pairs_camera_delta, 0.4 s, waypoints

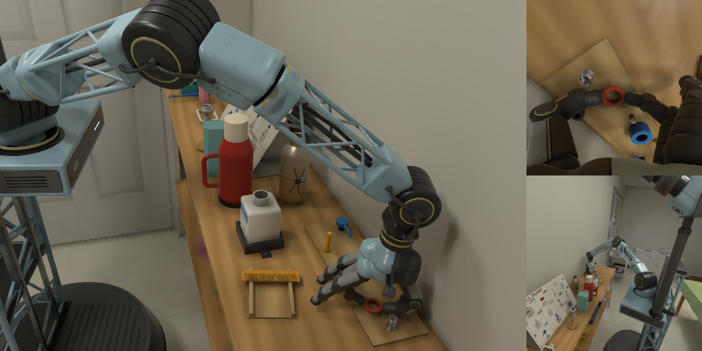R 222 267 894, -11 83 54, -95 -25 20, 33, tips 0 -31 158, 30 111 167, 0 26 160, -30 111 167. Base. Camera 714, 4 -84 -53

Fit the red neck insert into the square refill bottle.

position x=-27 y=-71 z=-12 rotation rx=+0.0 ry=+0.4 rz=+0.3 grip=-15 thumb thumb_x=+0 thumb_y=+2 thumb_z=-1 index index_x=+0 index_y=+0 index_z=+0 middle middle_x=+0 middle_y=-3 middle_z=-1 ring ring_x=+0 ring_y=+0 ring_z=+0 | base forward=+0 left=+0 turn_left=+0.0
